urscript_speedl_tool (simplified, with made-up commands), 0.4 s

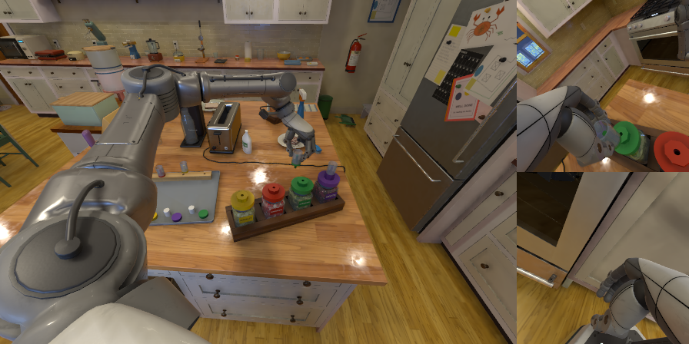R 218 1130 -329, 0 100 0, -23 0 -97, 30, tips 15 28 134, 25 74 135, 6 74 135, -11 74 131. L 137 413 581, 0 100 0, -90 0 43, 24, tips 15 -29 134, 26 -70 136, 6 -70 135, -11 -46 60. Base. Head 35 40. Camera 1602, 0 65 76, 100 0 0

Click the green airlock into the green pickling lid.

right: speedl(in_tool([0.001, 0.000, 0.000, 0.00, 0.00, 0.00]), a=5)
right: rq_move(182)
right: set_thumb([0.000, 0.000, 0.000])
right: set_index([0.000, 0.000, 0.000])
right: set_middle([0.000, 0.000, 0.000])
right: set_ring([0.000, 0.000, 0.000])
left: speedl(in_tool([-0.001, -0.072, 0.040, -0.02, 0.01, 0.13]), a=5)
left: rq_move(232)
left: set_thumb([0.000, 0.000, 0.000])
left: set_index([0.000, 0.000, 0.000])
left: set_middle([0.000, 0.000, 0.000])
left: set_ring([0.000, 0.000, 0.000])
set_base([0.000, 0.000, 0.000])
set_head([0.00, 0.00])
